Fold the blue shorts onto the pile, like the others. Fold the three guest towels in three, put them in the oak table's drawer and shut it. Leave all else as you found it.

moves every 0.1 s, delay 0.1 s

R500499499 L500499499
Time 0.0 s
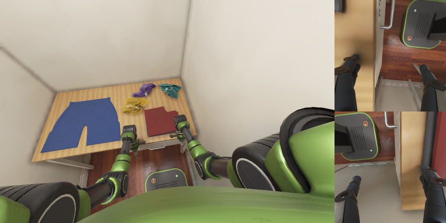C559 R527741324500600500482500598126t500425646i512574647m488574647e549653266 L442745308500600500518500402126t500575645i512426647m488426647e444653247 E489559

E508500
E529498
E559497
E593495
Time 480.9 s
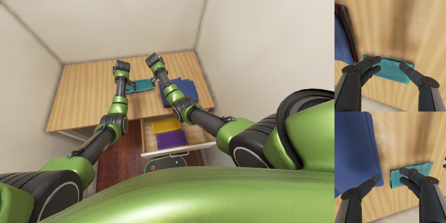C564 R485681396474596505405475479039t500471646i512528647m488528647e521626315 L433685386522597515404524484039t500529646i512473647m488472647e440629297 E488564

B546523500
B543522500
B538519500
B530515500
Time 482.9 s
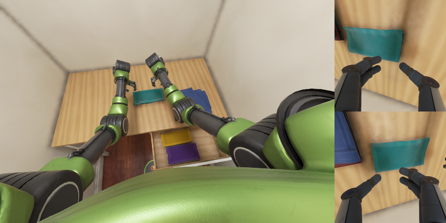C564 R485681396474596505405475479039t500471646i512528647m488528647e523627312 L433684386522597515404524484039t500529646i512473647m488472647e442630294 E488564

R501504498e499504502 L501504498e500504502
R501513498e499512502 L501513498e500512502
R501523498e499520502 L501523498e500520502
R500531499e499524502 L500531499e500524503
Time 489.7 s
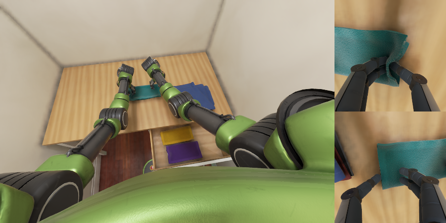C564 R482690395483598501403483482039t500471646i512528647m488528647e518620316 L430696386515599506403516483003t500508646i512487646m488489647e442624299 E488564

hold
R501502499 L496499498
hold
hold
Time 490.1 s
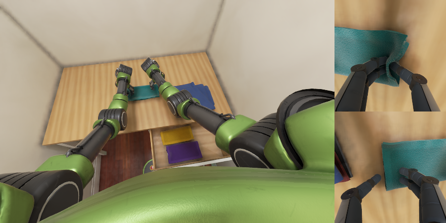C564 R482692395484599501403484482039t500471646i512528647m488528647e517619317 L428696385515599506403516483003t500508646i512487646m488489647e442625299 E488564

hold
hold
hold
R501499498 L501499498
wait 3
R501500498
R501501498
R501503498499500501500
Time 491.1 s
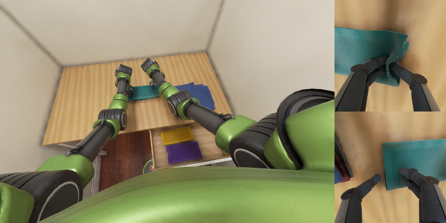C564 R482692395484599501403484482039t500471646i512528647m488528647e517619317 L428696385515599506403516483003t500508646i512487646m488489647e442625299 E488564

R501505498499500502500
R502508498499501503500
R502511498499501504500
R501511498499501504500
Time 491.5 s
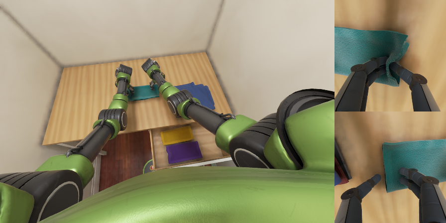C564 R482694395482598500403482482039t500471646i512528647m488528647e518619317 L428696385515599506403516483003t500508646i512487646m488489647e442625299 E488564

R501510498499500504500
R501507498
hold
R501502499500500501500
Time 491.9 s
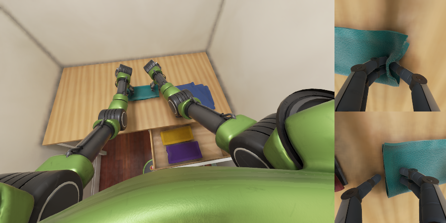C564 R482697395478598499404478483039t500471646i512528647m488528647e518619318 L428696385515599506403516483003t500508646i512487646m488489647e442625299 E488564

hold
hold
Rt500499500
hold
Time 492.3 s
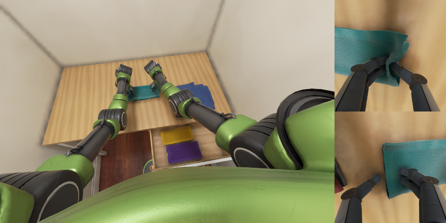C564 R482697395478597499404478483039t500471645i512528647m488528647e518619318 L428696385515599506403516483003t500508646i512487646m488489647e442625299 E488564

R500500498
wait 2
Rt500499500
Rt500501500i500498500m500498500
Rt500504500i500495500m500494500
R499501498i500495500
R498501498t500504500i500494500m500494500
R497501498t500504501i500494500m500494500
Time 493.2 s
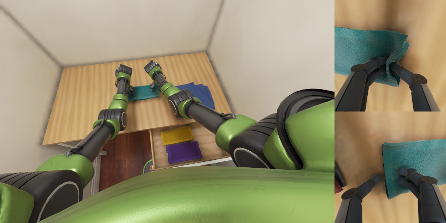C564 R482698395478597499404478483032t500474645i512524647m488524647e518619318 L428696385515599506403516483003t500508646i512487646m488489647e442625299 E488564

R497501498t500504501i500494500m500494500
R497501498t500505500i500494499m500494499
R497501497t500506499i500493499m500493499
R497501497t500506500
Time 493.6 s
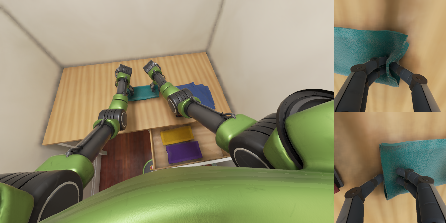C564 R481698395477597499404478483024t500479646i512520647m488519647e518618319 L428696385515599506403516483003t500508646i512487646m488489647e442625299 E488564

R497501497t500505500i500494500m500494500
R498502497t500505500i500495500m500494500
R498502497t500506500i500494500m500494500
R497502497i500494499m500493499
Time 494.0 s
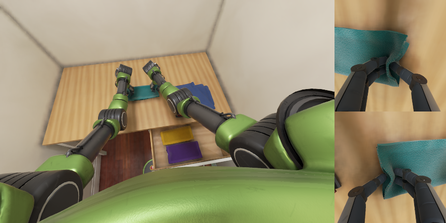C564 R480698394477597499404477483014t500484646i512515647m488515647e517617319 L428696385515599506403516483003t500508646i512487646m488489647e442625299 E488564

Rt500502499i500494499m500498499
Ri500494500
R500503498i500494500
Rt500507498i500497499m500497499
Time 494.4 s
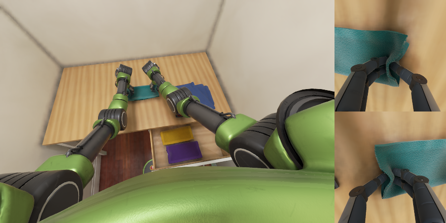C564 R479698394477597499404477483012t500483646i512512647m488513647e516617319 L428696386515599506403516483003t500508646i512487646m488489647e442625299 E488564

Rt500512496i500494497m500493498
Rt500516493i500491495m500490496
Rt500515494i500490496
Rt500514494
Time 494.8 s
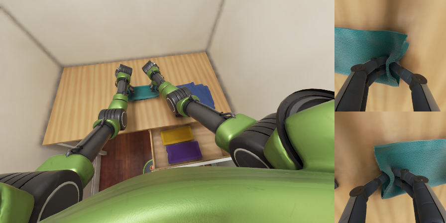C564 R479698395477597499404477483008t500487645i512512646m488512646e516616320 L428696386515599506403516483003t500508646i512487646m488489647e442625299 E488564

Rm500490497
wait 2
Lt500488494i500509497m500510496
Lt500498497i500502498m500502498
L499499498t500513500i500491500m500490500
L497499498500500499500t500521500i500485500m500483500
R501501498 L496499498t500521501i500484501m500482501
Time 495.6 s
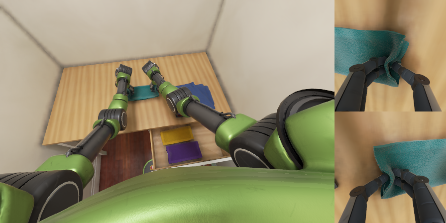C564 R479698395477597499404477483007t500487645i512512646m488511646e516616320 L428696385515599506403516483020t500519645i512481646m488482647e442625299 E488564

L495499499500501498500t500512500i500490500m500489500
L495499499500501498500t500504500i500496500m500496500
R502500498 L495499499500501497500
L495499498
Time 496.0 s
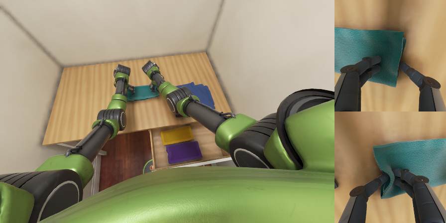C564 R479698394477597499404477483007t500487645i512512646m488511646e516616319 L426696385517598506403518484042t500530646i512471646m488471647e440625299 E488564

L495499498500500498500
R501500498 L495499498500500498500
L495499498501500498500
R501499498 L495498498501500498500
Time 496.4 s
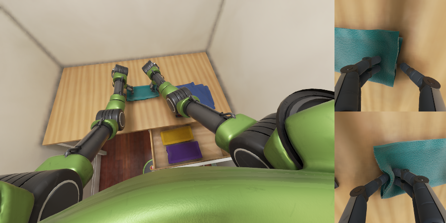C564 R479698394477597499404477483007t500488645i512512647m488511646e516617319 L425696385520598506403521484042t500530646i512471646m488471647e439625299 E488564

L496499498500500498500
hold
L498499498500500499500
hold
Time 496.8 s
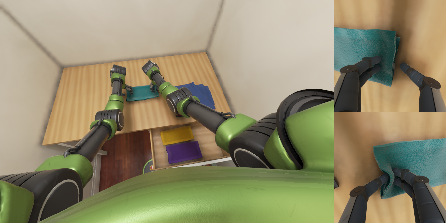C564 R479697394477597499404477483007t500488645i512512647m488511646e516617319 L424696384522597506404522484042t500530646i512471646m488471647e438625298 E488564

hold
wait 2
L502499500
L504500500
L506501501
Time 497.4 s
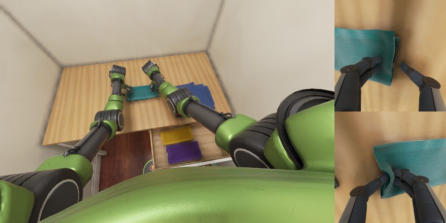C564 R479697394477597499404478483007t500488645i512512647m488511646e516617319 L423696384522597506404523484042t500530646i512471646m488471647e438625298 E488564

L507503501
L505504501
L504504500
hold
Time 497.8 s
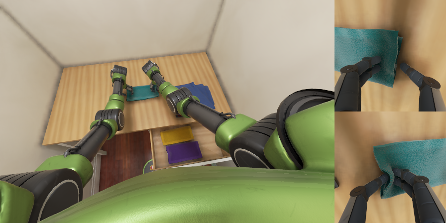C564 R479697394477597499404477483007t500488645i512512647m488511646e516617319 L425697385522597506404523484042t500530645i512471646m488471647e439624299 E488564

hold
hold
L503502499t500496500i500504500m500505500
L504502499t500495500
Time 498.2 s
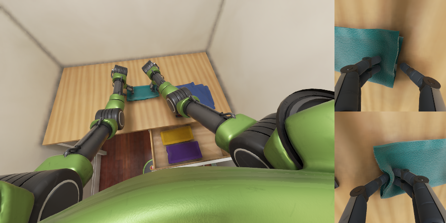C564 R479697394477597499404478483007t500488645i512512647m488511646e516617319 L425697385521597506404522484040t500529645i512472646m488472647e439624299 E488564

L505502499i500504500m500505500
L505502499t500495500i500504500m500506500
L505502499t500496500i500504500
L505502499t500496500i500504500m500506499
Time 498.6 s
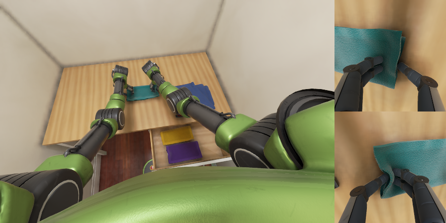C564 R479697394477597499404478483007t500488645i512512647m488511646e516617319 L426698386522597506404522484029t500523645i512477646m488478647e439624300 E488564

L505502499t500496500i500504500m500506499
L505502499t500496501i500504501
L505502499t500496500i500504500m500505500
L505503499t500496500i500504500
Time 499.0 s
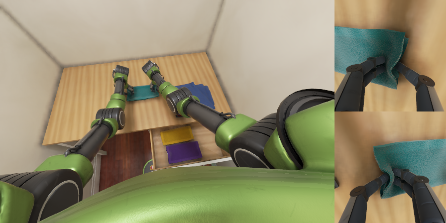C564 R479697394477597499404477483007t500488645i512512647m488511646e516617319 L428698386522597506404523484019t500519646i512482646m488483646e440624300 E488564

L505503499t500495500i500505500m500504500
L505503499m500505500
Lt500495500i500504500
Lt500495500i500504500m500504500
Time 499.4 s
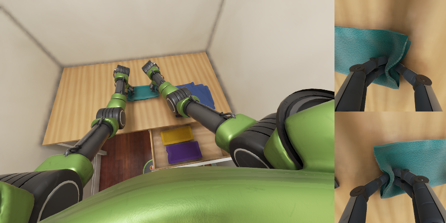C564 R479697394477597499404478483006t500488645i512512647m488511646e516617319 L429698386522597507404523484011t500515646i512486646m488487646e440624300 E488564

Lt500494500i500504500m500505500
Lt500499499i500505500m500505500
Lt500500499m500506500
Lt500496499i500501500m500502499
Lt500490497i500504498m500505498
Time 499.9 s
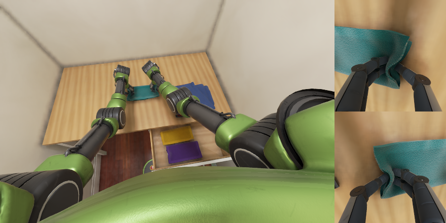C564 R479697395477597499404478483006t500488645i512512647m488511646e516617320 L429698387522597507404523484010t500516646i512488647m488489648e440623301 E488564

Lt500485495i500507497m500508496
Lt500484493i500510496m500511495
hold
hold
hold
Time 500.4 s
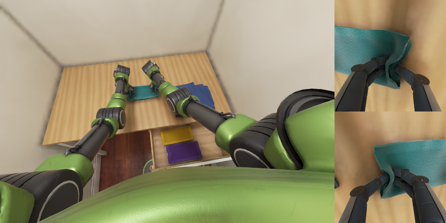C564 R479697394477597499404477483006t500488645i512512647m488511646e516617320 L429698387522597507404523484006t500511645i512488646m488488647e440623301 E488564

R501498498 L500501497
R501492498e499490502 L500494497e500490502
R501482499e499480502 L501485497e500481502
R501472499e499472502 L501475498e500473502
R501465498e500471501 L501467498e500470502
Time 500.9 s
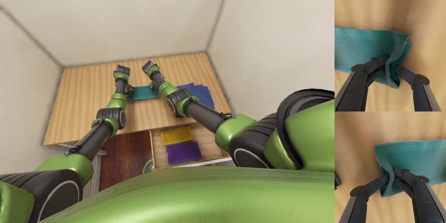C564 R479697394477597499404478483006t500488644i512513647m488510646e517617318 L429698386522597506404523484006t500511645i512488646m488488647e440624299 E488564

R501465497e500470501 L500465498e500469502
R501467497e499469502 L500467498e500468503
R501472498e498466504 L500472498e499467504
R501479499e497465506 L500479499e499468505
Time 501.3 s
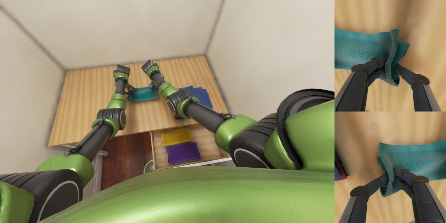C564 R479696394478597499404478483006t500488644i512513647m488510646e517618318 L429697386522597506404523484006t500511645i512488646m488488647e440624299 E488564

hold
hold
hold
hold
